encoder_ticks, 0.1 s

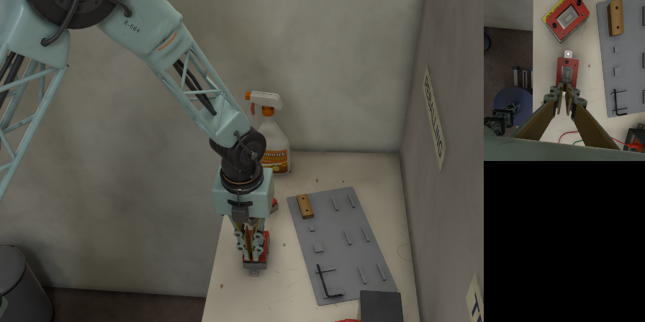R joints -46 39 118 -1 23 138, 501 481 61, 1 0 -100, 100 -2 1, 7. Torso joints 164. Camera 691 -275 1059, -18 72 -67, 98 16 -9
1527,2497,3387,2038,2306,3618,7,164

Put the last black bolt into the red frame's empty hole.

1529,2497,3386,2052,2307,3817,0,164
